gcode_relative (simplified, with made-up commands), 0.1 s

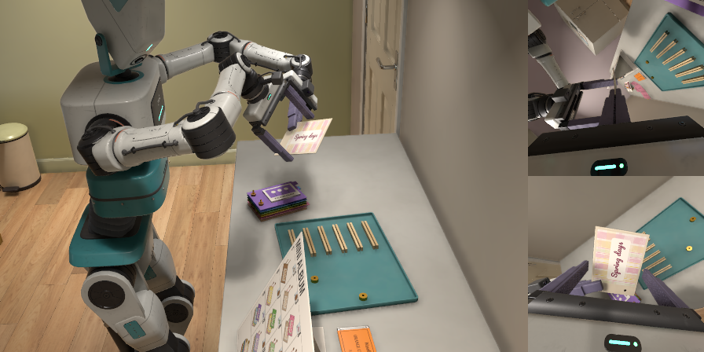R 502 -57 1116, 57 17 -80, -48 -72 -50, 128. L 496 1 1114, -19 -93 -32, 58 16 -80, 1. Base. Camera 387 -1418 1761, 1 87 -49, 100 -5 -6

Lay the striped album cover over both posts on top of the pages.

T1 G91 G1 X0.0 Y0.0 Z0.0 A0.0 B0.0 C0.0 S106.0
T2 G91 G1 X0.0 Y0.0 Z0.0 A0.0 B0.0 C0.0 S0.4
